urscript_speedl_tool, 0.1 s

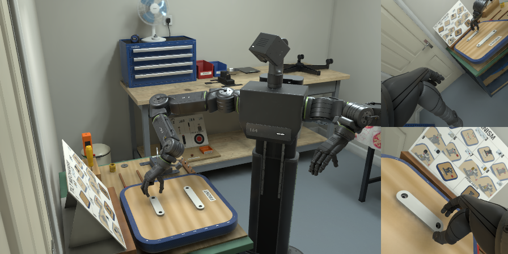R -161 785 1270, 1 100 -3, -92 0 -39, 42, tips 12 12 104, 20 67 105, 5 67 105, -8 34 55, -18 33 50. L 434 560 1049, 0 100 0, 93 0 37, 81, tips 13 10 103, 18 -89 104, 3 -90 105, -11 -90 102, -24 -88 86. Base. Camera 890, 0 36 93, 100 1 0

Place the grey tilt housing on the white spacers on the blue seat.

speedl(in_tool([0.053, -0.054, -0.010, 0.03, 0.00, -1.07]), a=5) # right
rq_move(123) # right
set_thumb([0.000, 0.000, 0.000]) # right
set_index([0.000, 0.000, 0.000]) # right
set_middle([0.000, 0.000, 0.000]) # right
set_ring([0.000, 0.000, 0.000]) # right
set_little([0.000, 0.000, 0.000]) # right
speedl(in_tool([0.000, 0.000, 0.000, 0.00, 0.00, 0.00]), a=5) # left
rq_move(0) # left
set_thumb([0.000, 0.000, 0.000]) # left
set_index([0.000, 0.000, 0.000]) # left
set_middle([0.000, 0.000, 0.000]) # left
set_ring([0.000, 0.000, 0.000]) # left
set_little([0.000, 0.000, 0.000]) # left
set_base([0.000, 0.000, 0.00])
